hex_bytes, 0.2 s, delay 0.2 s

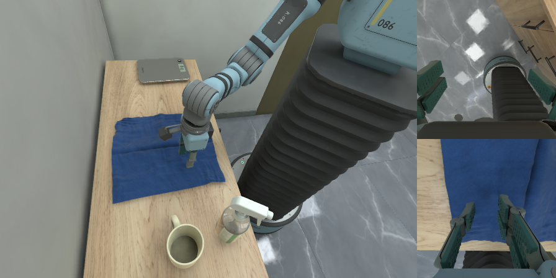R 5 508 323, -7 100 2, -28 -4 96, 35. L 447 370 -40, 0 100 0, -90 0 45, 120. Camera 1374, 10 79 61, 99 -13 0

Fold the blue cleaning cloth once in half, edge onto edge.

7046F785B80A7E981DB60800800800800800800000
